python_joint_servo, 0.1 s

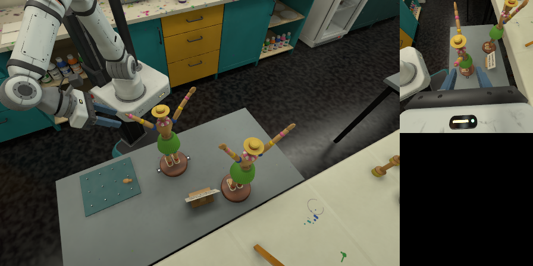R joints 57 12 101 37 92 51, 393 -260 1174, 32 61 -72, 90 -43 4, 47. Torso joints 487. Base. Camera 843 -414 1662, -35 46 -82, 79 61 1
arm.servo_j([0.988, 0.203, 1.758, 0.650, 1.603, 0.891])
arm.gripper.move(0.047)
torso.move(0.487)
base.move(0.000, 0.000, 0.000)

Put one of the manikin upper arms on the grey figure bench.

arm.servo_j([1.030, 0.218, 1.670, 0.635, 1.688, 0.903])
